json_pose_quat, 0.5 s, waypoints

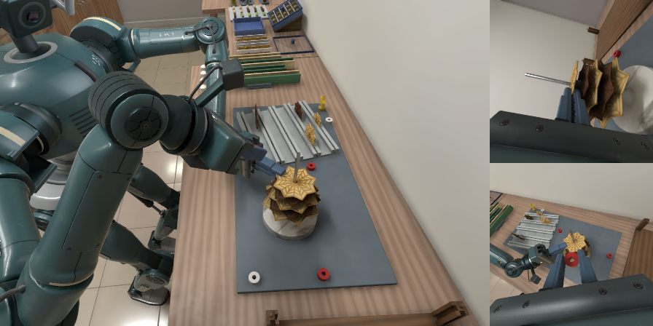R 526 -192 335, 51 51 -69, 71 -70 1, 24. L 574 -84 156, 86 -51 0, -1 0 -100, 4. Base. Camera 568 -501 635, -12 67 -73, 99 13 -4
{"right": {"position": [0.526, -0.192, 0.335], "rotation": [0.149, -0.848, -0.357, -0.362], "gripper": 0.024}, "left": {"position": [0.574, -0.084, 0.156], "rotation": [0.347, -0.351, 0.615, -0.615], "gripper": 0.004}, "base": [0.000, 0.000, 0.000]}

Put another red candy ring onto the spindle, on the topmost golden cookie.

{"right": {"position": [0.551, -0.164, 0.317], "gripper": 0.020}, "left": {"position": [0.564, -0.078, 0.156], "gripper": 0.010}}
